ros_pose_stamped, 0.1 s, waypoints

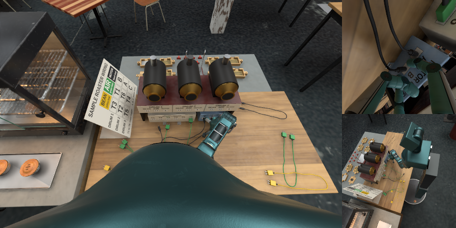R 490 -285 43, 67 -2 -74, 74 -1 67, 42, tips 0 29 105, 25 15 152, -25 14 152. Base. Head -3 60. Camera 96 -4 852, 50 -2 -87, -5 -100 0
pose: {position: {x: 0.4895, y: -0.2848, z: 0.0434}, orientation: {x: 0.665, y: 0.655, z: 0.250, w: 0.258}}
gripper: {position: 0.0415}
thumb: {thumb_x: 0.0000, thumb_y: 0.0290, thumb_z: 0.1046}
index: {index_x: 0.0254, index_y: 0.0147, index_z: 0.1523}
middle: {middle_x: -0.0250, middle_y: 0.0144, middle_z: 0.1523}
base: {forward: 0.0000, left: 0.0000, turn_left: 0.000}
head: {pan: -0.050, tilt: 1.052}

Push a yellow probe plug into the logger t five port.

pose: {position: {x: 0.4847, y: -0.2845, z: 0.0512}, orientation: {x: 0.668, y: 0.652, z: 0.248, w: 0.259}}
gripper: {position: 0.0426}
thumb: {thumb_x: 0.0000, thumb_y: 0.0289, thumb_z: 0.1047}
index: {index_x: 0.0269, index_y: 0.0154, index_z: 0.1524}
middle: {middle_x: -0.0261, middle_y: 0.0154, middle_z: 0.1522}
base: {forward: 0.0001, left: 0.0000, turn_left: 0.000}
head: {pan: -0.038, tilt: 1.052}
